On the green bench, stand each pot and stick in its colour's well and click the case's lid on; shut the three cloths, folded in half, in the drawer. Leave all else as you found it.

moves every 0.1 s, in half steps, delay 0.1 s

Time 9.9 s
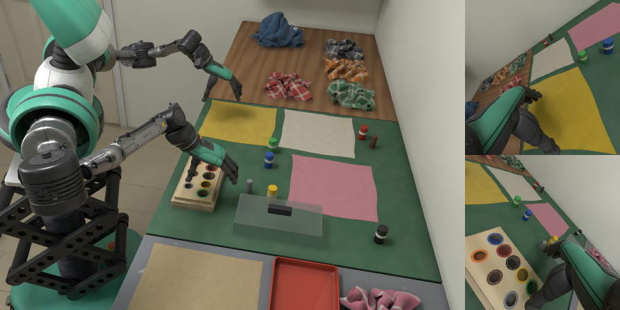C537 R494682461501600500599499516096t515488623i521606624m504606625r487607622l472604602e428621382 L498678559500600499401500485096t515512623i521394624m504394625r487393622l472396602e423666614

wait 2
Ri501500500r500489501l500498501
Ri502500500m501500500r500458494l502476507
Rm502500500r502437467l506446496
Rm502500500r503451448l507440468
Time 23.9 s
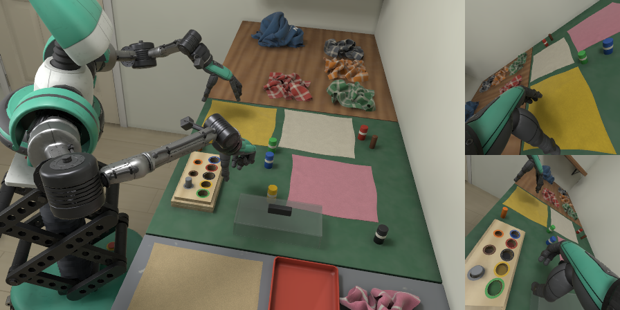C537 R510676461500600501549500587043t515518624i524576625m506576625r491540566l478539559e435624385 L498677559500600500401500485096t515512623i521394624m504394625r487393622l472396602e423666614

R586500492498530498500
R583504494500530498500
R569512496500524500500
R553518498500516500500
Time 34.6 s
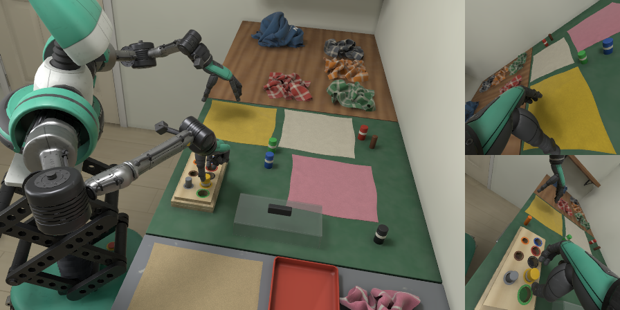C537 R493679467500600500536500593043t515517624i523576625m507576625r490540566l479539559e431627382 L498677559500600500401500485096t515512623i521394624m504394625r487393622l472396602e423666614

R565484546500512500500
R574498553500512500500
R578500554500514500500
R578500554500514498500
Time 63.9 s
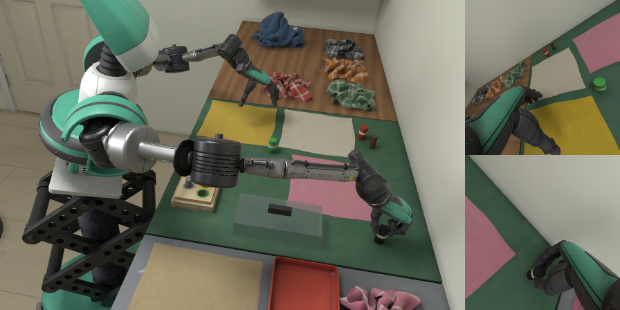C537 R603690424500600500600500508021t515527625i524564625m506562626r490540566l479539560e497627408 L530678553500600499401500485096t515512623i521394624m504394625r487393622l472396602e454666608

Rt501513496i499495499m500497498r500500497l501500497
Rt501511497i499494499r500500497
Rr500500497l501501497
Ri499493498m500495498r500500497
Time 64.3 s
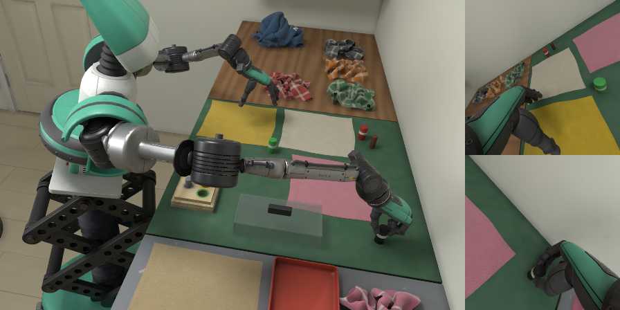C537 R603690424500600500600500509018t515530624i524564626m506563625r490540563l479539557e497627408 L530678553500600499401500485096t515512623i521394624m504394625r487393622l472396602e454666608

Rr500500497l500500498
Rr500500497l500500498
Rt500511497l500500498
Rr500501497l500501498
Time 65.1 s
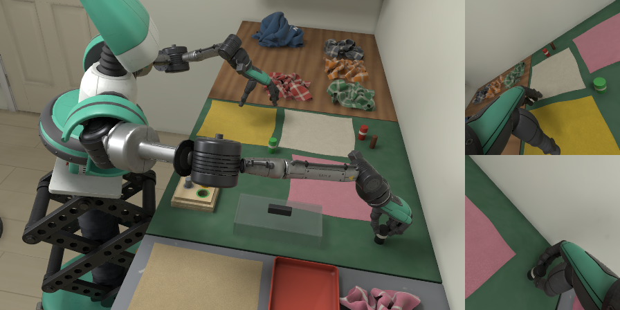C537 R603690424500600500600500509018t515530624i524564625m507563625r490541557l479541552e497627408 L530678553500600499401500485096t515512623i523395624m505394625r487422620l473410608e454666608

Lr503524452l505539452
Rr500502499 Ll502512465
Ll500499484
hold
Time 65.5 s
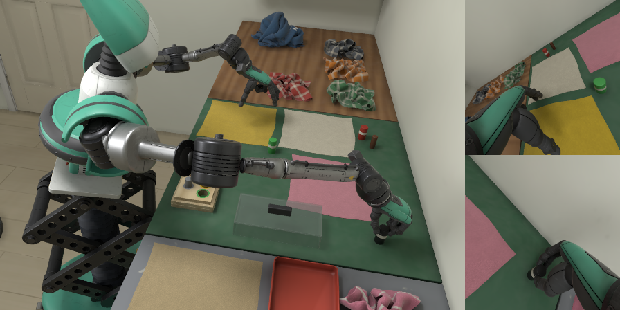C537 R603690424500600500600500509018t515530624i524564625m507563625r490542556l478541551e497627408 L530678553500600500401500484096t515512623i523394624m506394625r490460568l479462565e454666608

R500496500 Lt500495501i500509501m500506500l500499497
R500488500 L498500500500502500500t500489501i500514501m500511500
R500476502i499493498 L496500498500504500500t500489501i501513500m500512500
R500462502t501512497 L494500497500506500500t500487500i501511500m500512500
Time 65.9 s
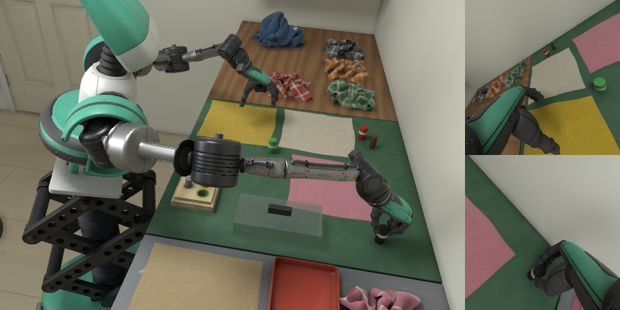C537 R603688424500600500600500508018t515530624i524564625m507563625r490543556l478541551e497627408 L530678553500600500401500485085t515504624i523406625m506402625r490460566l478461560e454666608

R500450500i499492498 L494500497500508500500t500488500i500512500m500512500
R500440500m499495498 L494500497500508500500t500488500i500512500m500512500
R496438501 L492500497500510500500t500489500i500505500m500511500
R491436505t502513496 L493500495500510500500t500496500i500503500m500505500
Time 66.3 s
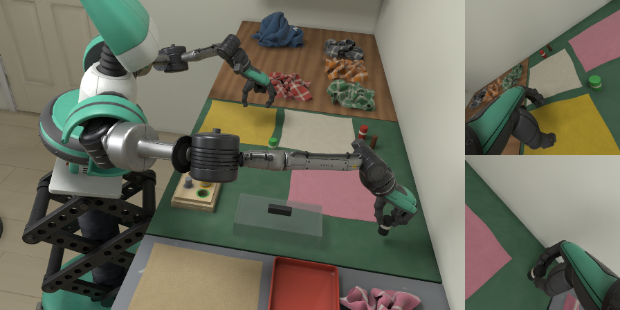C537 R603678425500600500600500508018t515530624i524564625m506563625r490543556l478541551e496623408 L529678552500600500400500491055t515489624i524421625m506418625r490460566l478461560e453666609

R478442511500496500500m500495498 L493498495500510500500t500497500m500503500
R465452522500488500500t502514496 L493498495500510500500i500502500
R450466530500480500500i499491497 L493500495500510500500t500492499i500505499m500505499r500499498l501500498
R435480538500474502500 L493500495500510500500t500499500i500501500m500501500r500499500l501500500
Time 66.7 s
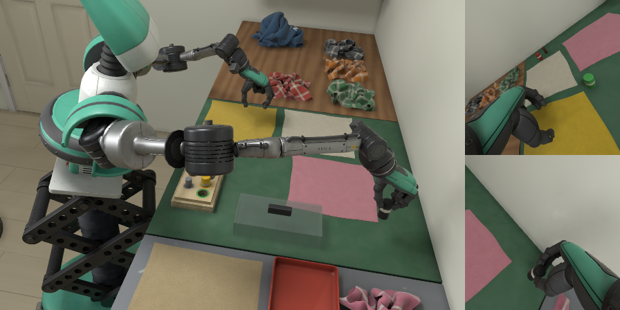C537 R599668427501600500599499512018t515530624i524564626m506563625r490543556l478541551e492618406 L527678552500600500400500497048t515485624i524422625m506422625r490460566l478461560e452666610

R426492543500472502500 L492500497500510500500i500499500
R422496547500470502500 L492500497500512500500t500502500r500500501
R422498547500470502500 L492500497500512500500
R422498547502472502500 L493500495500510500500
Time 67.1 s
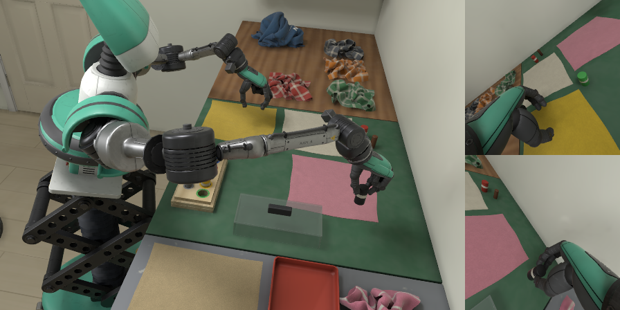C537 R585665436500600500595500531017t515530624i524564625m506562625r490543556l478541551e484615396 L526678551500600500400500505045t515484624i524423625m506423625r490459566l479461560e450666611

R422500547502472502500 L493500495500510500500
R422498547500472500500 L493500495500510500500
R421498549500470500500 L494500497500510500500
R421500549502470502500 L494500497500510500500
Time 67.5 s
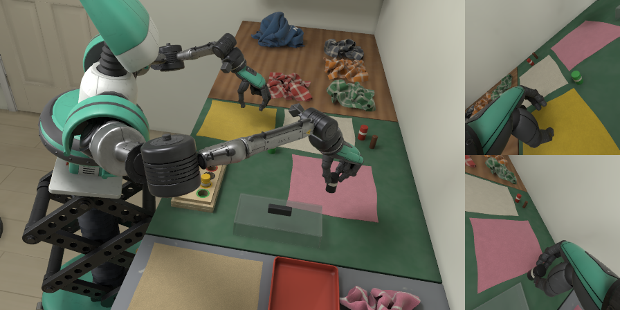C537 R567665447501600499586500552017t515530624i525564625m506562625r490543556l478541551e475616387 L524678550500600500401500514045t515483624i524423625m506423625r490460566l479461560e449666612

R424502545502472502500 L493500495500510500500
R426504543500472502500 L493500495500510500500
R430506542500470502500 L493500495500510500500
R432508542502470502500 L492500497500510500500
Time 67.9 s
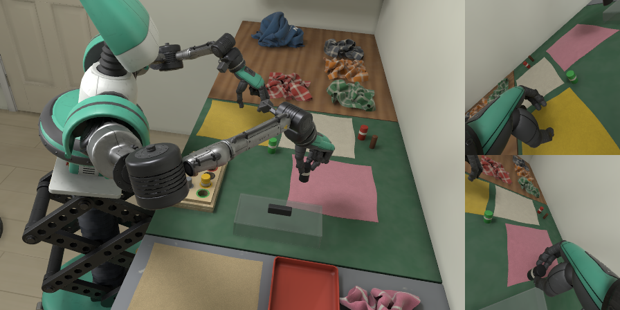C537 R551665456500600499573500568017t515530624i525564625m506562625r490543556l478541551e471618384 L523678549500600500402500521045t515483624i524423625m506423625r490460566l479461560e448666612

R433508540502470502500 L492500497500510500500
R433508540502470500500 L494500497500510500500
R433508540500470500500 L493500495500510500500
R433510540500470502500 L493500495500510500500
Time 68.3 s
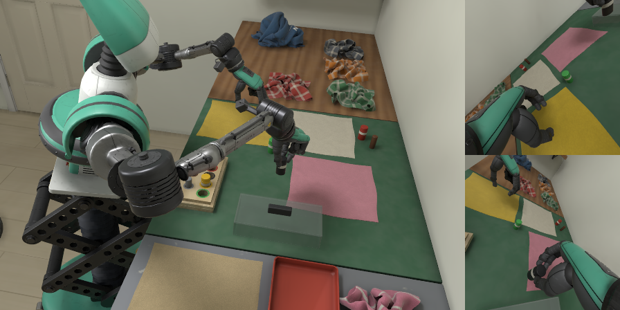C537 R537667465500600500556500583017t515530624i525564625m506562625r490543556l478541551e469620382 L522678548500600500404500528045t515483624i524423625m506423625r490460566l479461560e447666613

R435510540500472502500 L493500495500512500500
R434508542502472502500 L493500495500512500500
R432508542502470500500 L492500497500510500500
R433510540500470500500 L492500497500510500500
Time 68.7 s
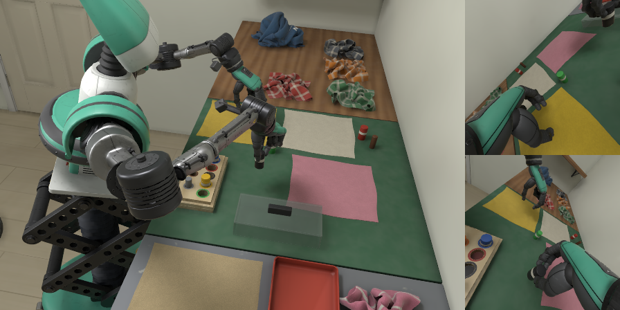C537 R524669474500600500538500592017t515530624i525564625m506562625r490543556l478541551e469620382 L520679547500600500407500536045t515483624i524423625m506423625r490460566l479461560e445666613

R437510537500472500500 L495500495500510500500
R443508533502476502500 L495500495500508500500
R454506527502480502500 L496500498500506500500
R470502518500486500500t502513497i498490497m500496499 L496500500500504500500
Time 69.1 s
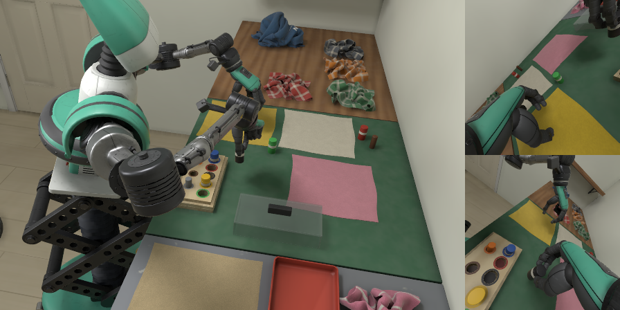C537 R512671481500600500521500598017t515530624i525564625m506562625r490543556l478541551e470619383 L519679546500600500409500541045t515483624i524423625m506423625r490460566l479461560e445666613

R483500510500492500500
hold
hold
hold
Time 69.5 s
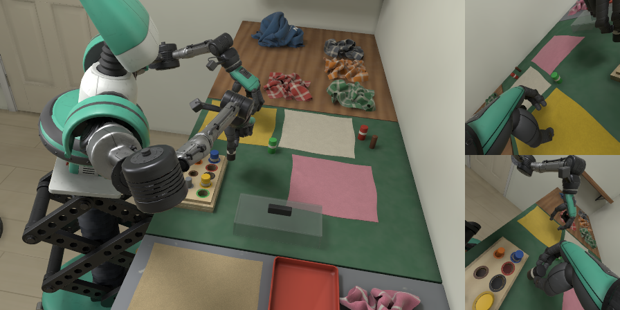C537 R508672483500600500514500599017t515530624i524563625m506562625r490543556l478541551e471618384 L519679546500600500410500543045t515483624i524423625m506423625r490460566l479461560e445666614

hold
hold
B500504494
R500500500 B501510483
B502518469
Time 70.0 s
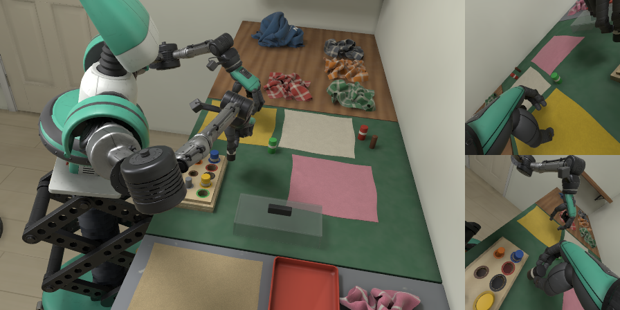C537 R508672483500600500516500599017t515530624i524563625m506562625r490543556l478541551e471618384 L519679546500600500410500544045t515483624i524423625m506423625r490460566l479461560e445666614

B502525457
B503532447
B504537438
B505541430
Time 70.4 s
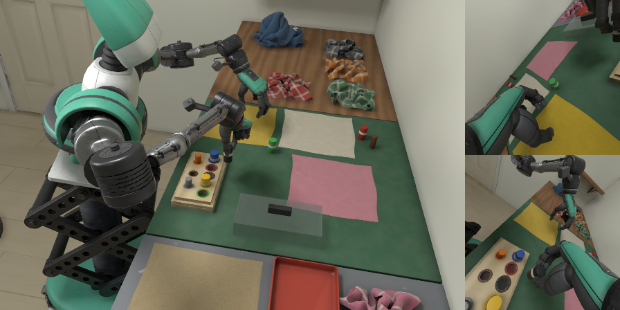C537 R505672481500600500528500596017t515530624i524563625m506562625r490543556l478541551e457618387 L525679542500600500416500555045t515483624i524423625m506423625r490460566l479461560e458666618

B506544424
B506546421
B506547420
B506546421
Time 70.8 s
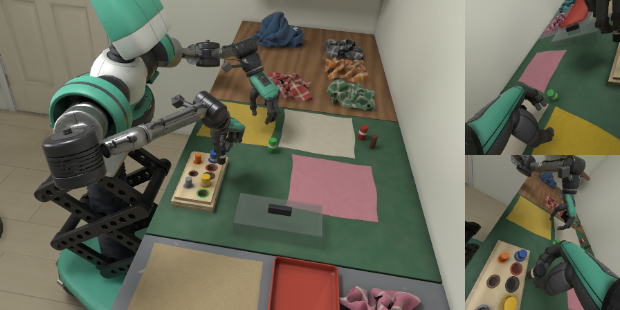C537 R500672478500600500549500587017t515530624i524563625m506562625r490543556l478541551e433618396 L533679533500600500431500572045t515483624i524423625m506423625r490460566l479461560e484666623

B506544424
B505541430
B504537437
B503532446
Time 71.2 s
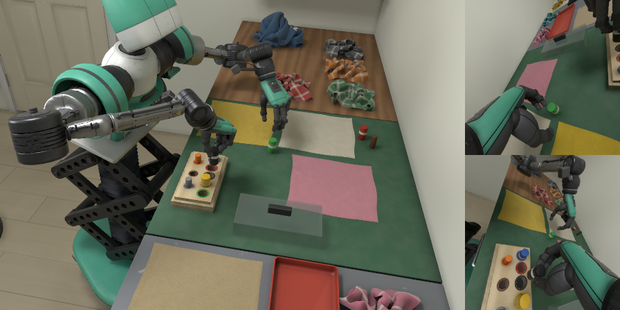C537 R495672477500600500566500575017t515530624i524563625m506562625r490543556l478541551e411618412 L538679524500600500448500585045t515483624i524423625m506423625r490460566l479461560e510666621

L499498498500502500500 B503526456
B502519468
B501511480
hold
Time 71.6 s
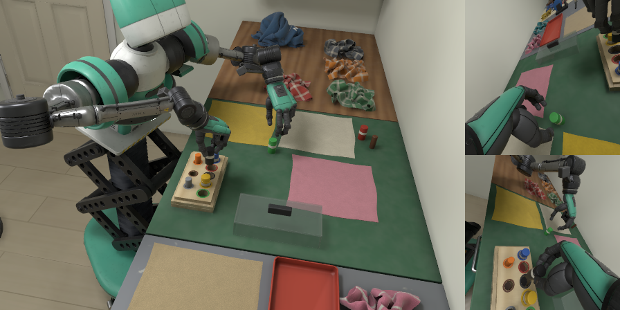C537 R492672477500600500575500567017t515530624i524563625m506562625r490543556l478541551e400618423 L541679518500600500459500591045t515483624i524423625m506423625r490460566l479461560e526666617

hold
hold
hold
hold
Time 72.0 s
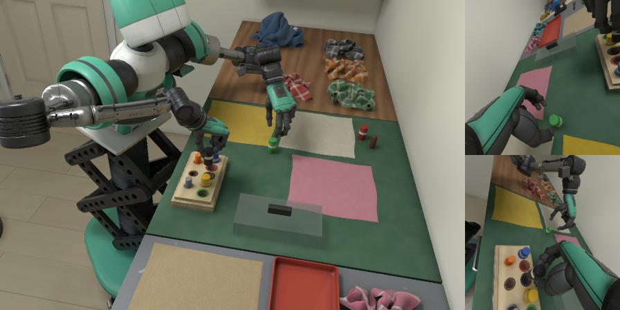C537 R491672476500600500575500566017t515530624i524563625m506562625r490543556l478541551e399618424 L540679517500600500459500591045t515483624i524423625m506423625r490460566l479461560e528666617

R500500500 L500502500
R499502498 L497504499t500495500i500502500m500503500r500500499l500500499
R499508496 L496510498t500498500m500502500r499500500l500501500
R500512493 L497518499500498500500t500495500i500502500m500502500
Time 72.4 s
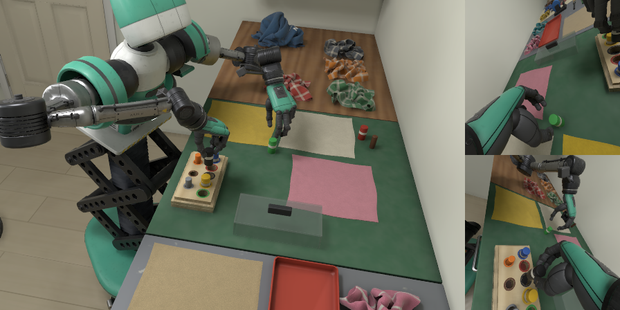C537 R491673476500600500575500566017t515530624i524563625m506562625r490543556l478541551e399619424 L540680517500600500459500591041t515481624i524424625m506425625r490460566l479461559e527666617

R500514493 L497524499t500490499i499505500m500505499r500500497l500500498
R498516494 L497524499t500501500i500501500m501500500r501500500l500499500
R498520497 L499524498i500499500r500500501l500500501
R499520498 L499526498l500500501
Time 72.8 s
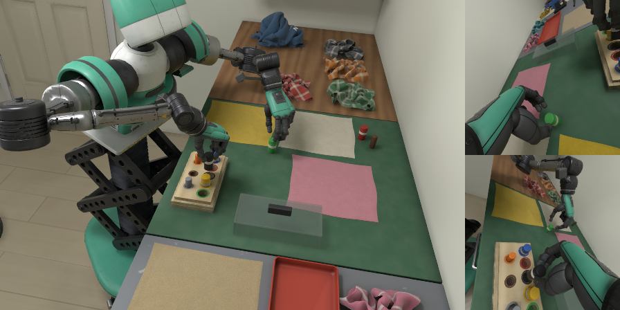C537 R491676475500600500575500566017t515530624i524563625m506562625r490543556l478541551e399620424 L540684517500600500458500591035t515477624i523427625m506427625r490460565l479461559e527668618

R500516500 L500524500m500499500
R500514500 L500520500
R500510500 L500514500
R498506501 L498508501
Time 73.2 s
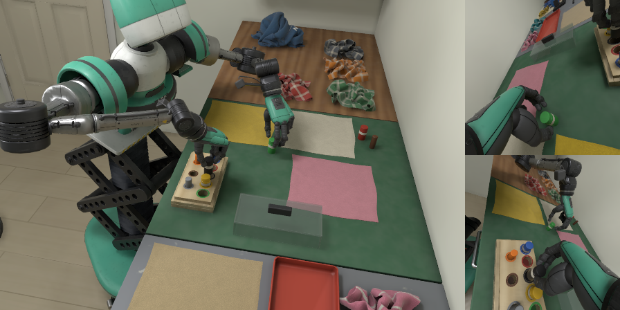C537 R492679474500600500575500566017t515530624i524563625m506562625r490543556l478541551e399621423 L540689517500600500459500591041t515481624i524425625m507425625r490460566l478461560e525669619

R498502501
L500500500
hold
L500500500
R500500500 Lt500497500i500502500m500503500
R501500502 Lt500495500i500504500m500505500
R503504501 Li500504500m500505500
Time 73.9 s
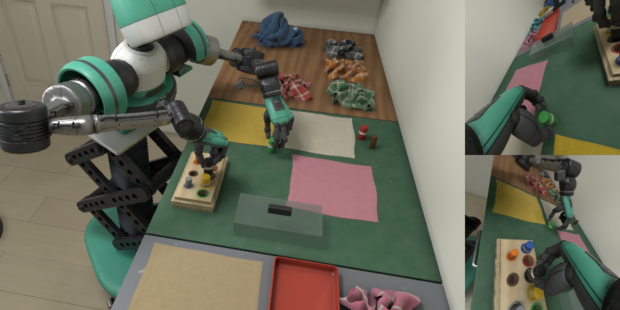C537 R491680474500600500575500566017t515530624i524563625m506562625r490543556l478541551e399621423 L540690517500600500459500591040t515480624i524426625m507426625r490460566l478461560e525669619

R503508501 Lt500496500i500504500m500505500
R503510501 Lt500497500i500504500m500505500
R500512500 Lt500497500i500504500m500505500
R500512500 Lt500497500i500504500m500505500
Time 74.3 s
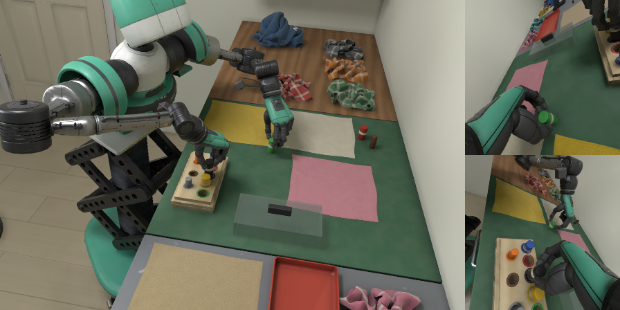C537 R492681475500600500575500566017t515530624i524563625m506562625r490543556l478541551e400621423 L540690517500600500459500591028t515475624i524431625m507433625r490460566l478461560e525669619

R500514500t503513496m501497499 Lt500497500i500504500m500505500
R500514500 Lt499496500i500504500m500505500
R498514501 Lt499501500i500504500m499500500
R498512501 Li500505500m500499499
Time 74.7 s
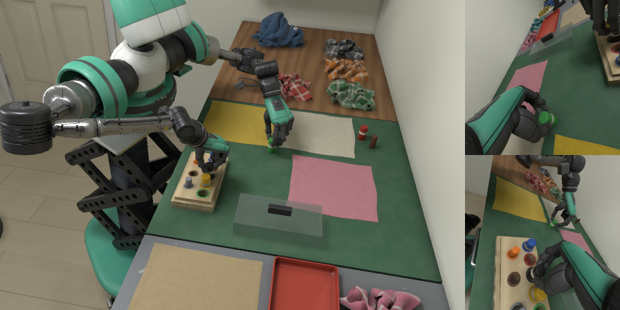C537 R492684474500600500575500566018t516530624i524563625m507562625r490543556l478541551e401621423 L540690517500600500459500591021t515473624i524436625m507437626r490460566l478461560e525669619

R500510500 Li500505500
Lt500499500i500501500m500501500
R500502500 Lt501493499i500501499m500503499r500500499
Lt501491498m500504499r500500497l501500497
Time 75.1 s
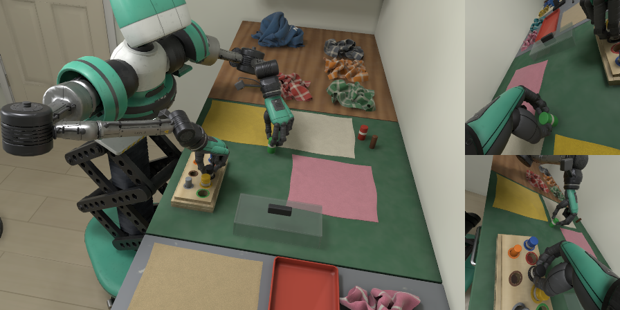C537 R492687474500600500575500566018t516530624i524563625m507562625r490543556l478541551e401622423 L540690517500600500459500591022t515475624i524440626m506437625r490460566l478461560e525669619

Li499503499
Lt501492498i499504499m500504499r500500497
Rt501510498i498492498m500498500 Lt501491498i499505498m499505498r500500497l501500498
Rt500503499i499497499m500499500 Ll501499498
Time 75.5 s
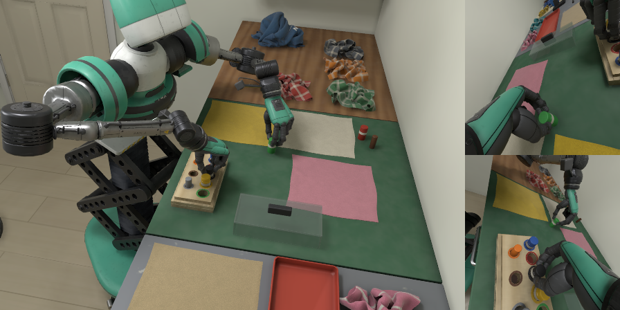C537 R492687475500600500575500566018t516530624i524563625m507562625r490543556l478541551e401622423 L540690517500600500459500591019t515472624i524439625m507438625r490460563l479461557e525669619

Rt500499500i500501500m500501500 Lr500500497l500500498
Rt500499500 Li499504499l500500498
Rt500499500i500502500m500502500 Lt500491498r500499497l500500498
Rt500498500i500502500m500503500
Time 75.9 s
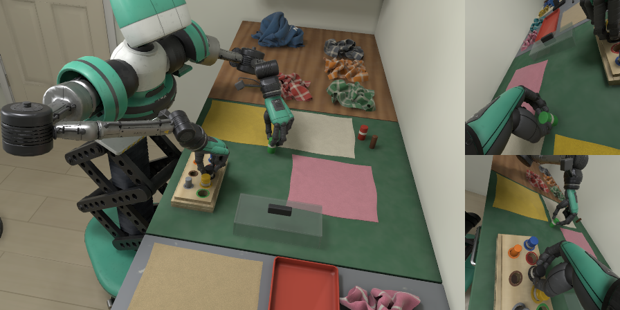C537 R492687475500600500575500566021t516528625i524565626m507564625r490543556l478541551e401622423 L540690517500600500459500591019t515472624i524439625m506438625r490460559l479460554e525669619

Rt500495500i500505500m500506500r500499501l500499501 Lr500499498l500499498
Ri500505500m500506500r500499502l500499504
Rr500498506l500499503
Rt499499500r500499504l501499506 Lr500499499l500499499
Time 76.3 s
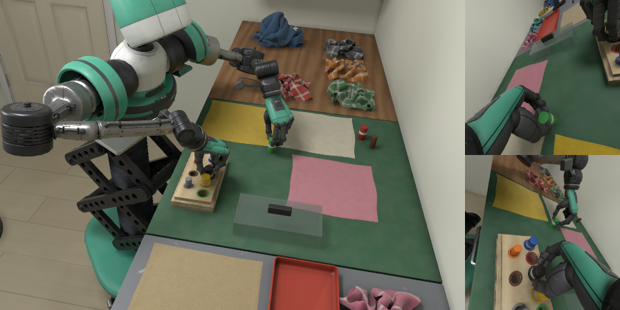C537 R492687475500600500575500566030t516524625i524570626m507569625r490542557l478541553e401622423 L540690517500600500459500591019t515472624i523439625m506438625r490459557l478460552e525669619

Rm499500500r500499507
Rl501499504
Rr500499503 Lr499498499
Rr500500501
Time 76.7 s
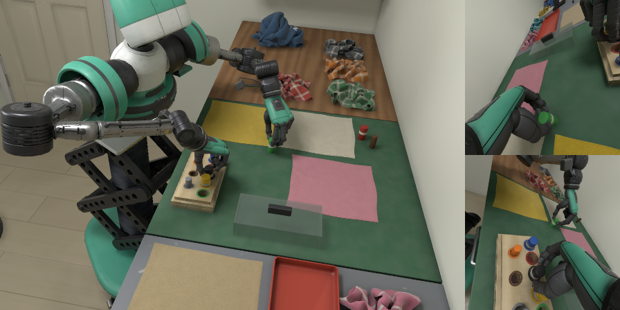C537 R492687475500600500575500566033t515523625i524571626m506571626r490540565l479539559e401622423 L540690517500600500459500591019t515472624i523439625m506438625r490458556l478459551e525669619

Ri499500500r500500501
R500498500 L500498500
R500494500 L500494500
R500486500 L500490500
R500474500 L500480500
R499464498 L498472501
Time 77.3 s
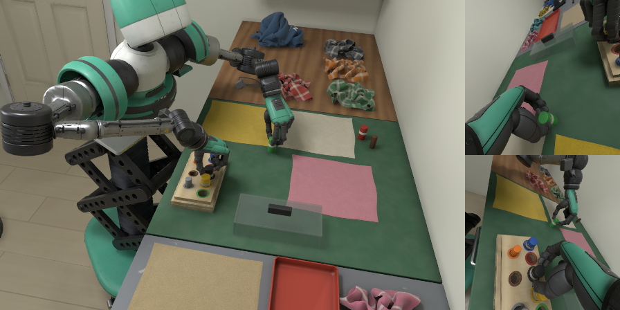C537 R492686475500600500575500566033t515523625i523571626m506571626r490540566l479539559e401622423 L540689517500600500459500591019t515472624i523439625m506438625r490457556l478458551e525669619

R498454497 L498464501
R495450489500498500500 L498460501
R485456467 L500458500
R477466443500498500500 L499460498
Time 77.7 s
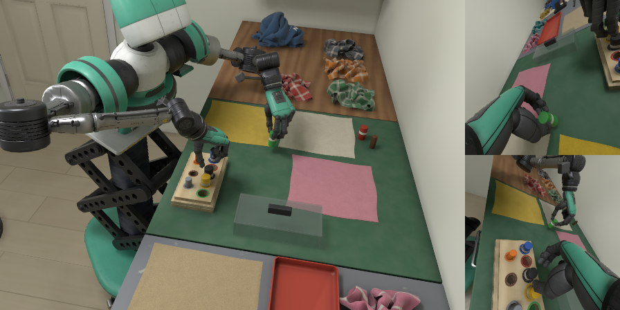C537 R492677473500600500575500566033t515523625i523571626m506571625r490540566l479539559e398620423 L540682517500600500459500591019t515472624i523439625m506438625r490457556l478458551e527667617

R472478428 L497460495
R469488420500498500500 L492460491
R466494419 L481466479500498500500
R468494418500498500500 L469472463500496500500
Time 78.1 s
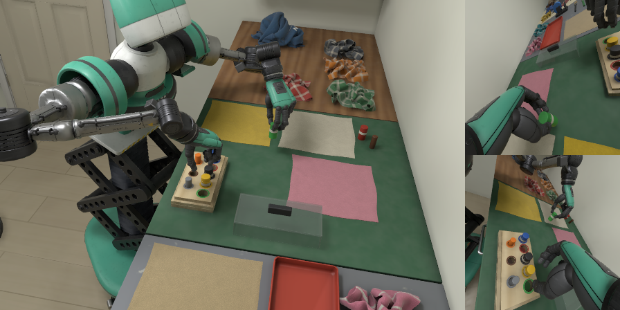C537 R486672460500600500574500567033t515523625i523571626m506571625r490540566l479539559e388627424 L539674516500600500459500591019t515472624i523439625m506438625r490457556l478458551e529665613

R468492418 L459484453500496500500
R467492417498498501500 L455494446500494500500
R468492418498496501500 L454498444
R470492417 L452500445498496501500
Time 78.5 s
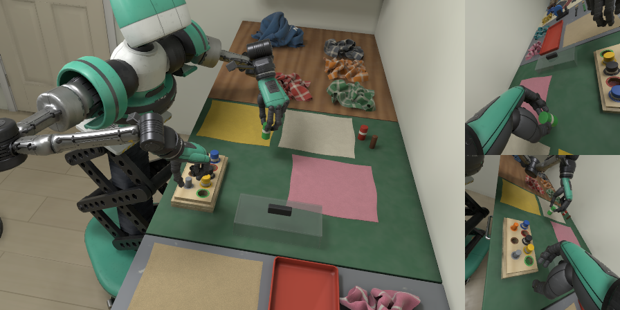C537 R478670440501600500573499568033t515523625i523571626m506571625r490540566l479539559e380636425 L530670506500600500455500589019t515472624i523439625m506438625r490457556l478458551e533666598

R468494418 L452500445498496501500
R468494418498498501500 L454500444500494500500t499491498
R468492418 L454498444500494500500
R469492420498498501500 L452498445499496498500
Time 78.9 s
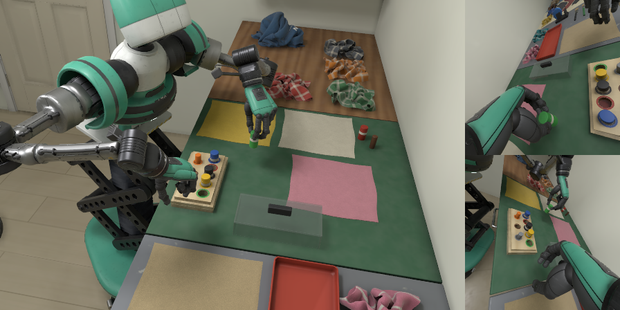C537 R472669425501600500572499569033t515523625i523571626m506571625r490540566l479539559e378638426 L522670496499600500453500588019t515472624i523439625m506438625r490457556l478458551e534666587

R472494428 L452500445499496498500e495488434
R477494439 L452500445500496500500
R483494456500498500500 L454498444498496501500
R489496472 L452500445498496501500
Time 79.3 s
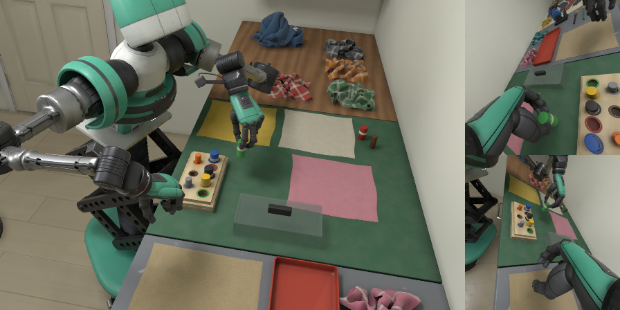C537 R466668410500600500571500570033t515523625i523571626m506571625r490540566l479539559e379637426 L512670484500600500450500586018t514472624i523440625m506438625r490457556l478458551e533663572

L452498445498496501500e485480438
L452498445500496500500e490460444
L452498445499494498500e491442451
R500498500 L452498445e488436453
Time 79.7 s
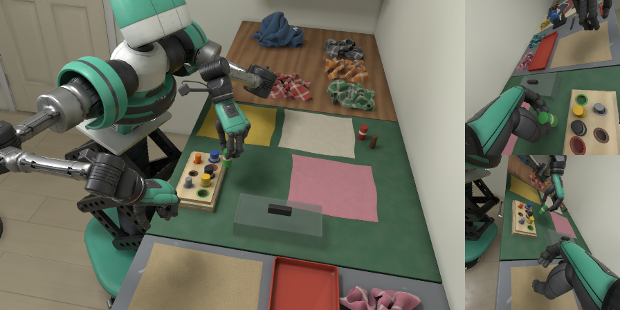C537 R465667406500600500571499571033t515523625i523571626m506571625r490540566l479539559e379637425 L501670471500600500447500585018t514472624i523440625m506438625r490457556l478458551e530656556

L453498447498496501500t501489497i499505498m501506498e482444450
L456500448498496501500t501487497i499506498e473466448
L463510455498496501500
L472520468t501489497i499505499
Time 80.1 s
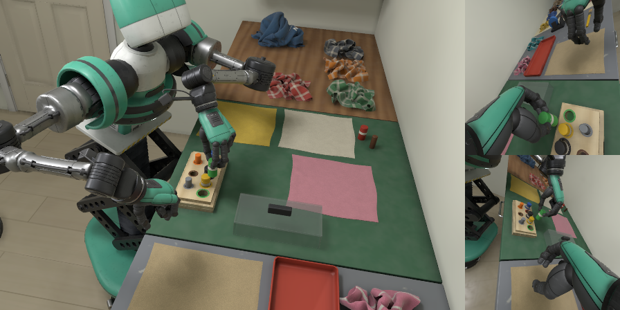C537 R465667406500600500571500571033t515523625i523571626m506571625r490540566l479539559e379636425 L491671459500600500444500583018t514472624i523440625m507438625r490457556l478458551e525648546

L485528484500498500500t501491498i499504499m499505498
L496528493
L499528498
L500524500
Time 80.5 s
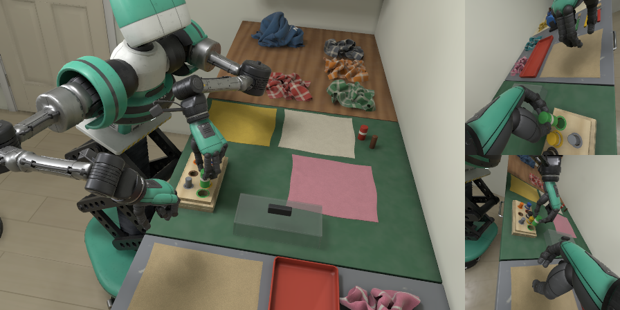C537 R465667406500600500571500571033t515523625i523571626m506571625r490540566l479539559e379636425 L488676456500600500443500582018t514472624i523440625m506438625r490457556l478458551e523650544

L498516501
L498510501
hold
hold
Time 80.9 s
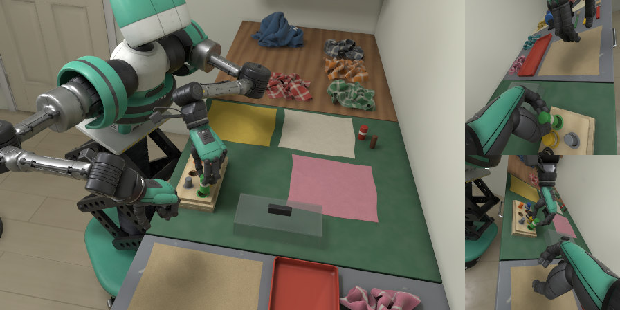C537 R465667406500600500571500571033t515523625i523571626m506571625r490540566l479539559e379636425 L488680456500600500443500582018t514472624i523440625m506438625r490457556l478458551e523652545

hold
L500502500
L498504501
L496506501
L494508502
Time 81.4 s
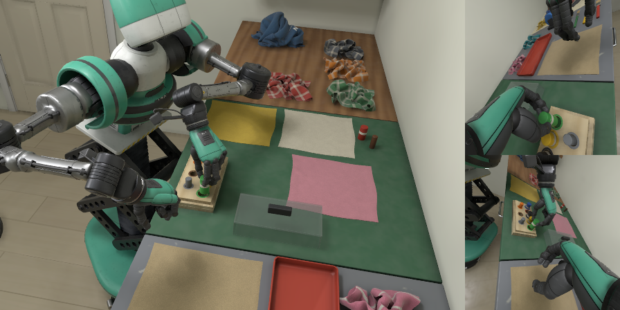C537 R465667406500600500571500571033t515523625i523571626m506571625r490540566l479539559e379636425 L488681456500600500443500582018t514472624i523440625m506438625r490457556l478458551e523652545

L494510502
L496512501
L500512500
L500514500
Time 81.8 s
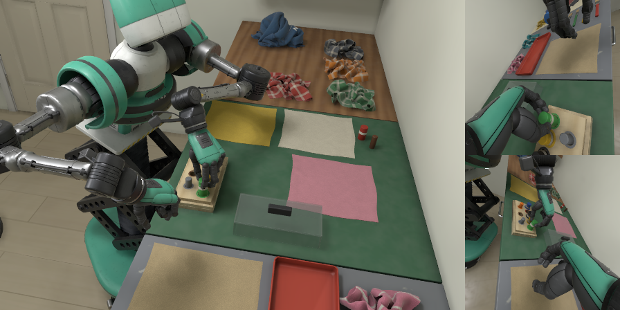C537 R465667406500600500571500571033t515523625i523571626m506571625r490540566l479539559e379636425 L487683456500600500443500582018t514472624i523440625m506438625r490457556l478458551e523653545

L500514500
L498514501
L500512500t502491498
L500512500
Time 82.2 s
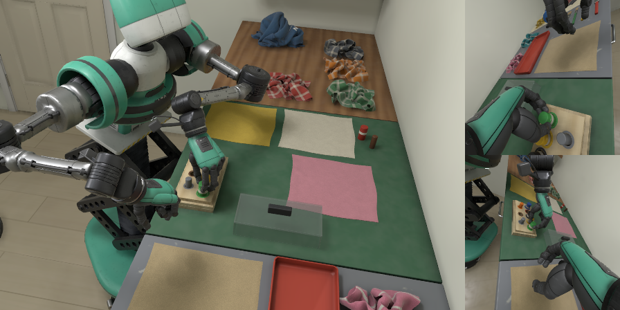C537 R465667406500600500571500571033t515523625i523571626m506571625r490540566l479539559e379636425 L487686456500600500443500582019t514472624i523440625m506438625r490457556l478458551e523655545

L500508500
L501506502
Lt501489497i500505498m500505498
Lt501488497i499506498m500506498
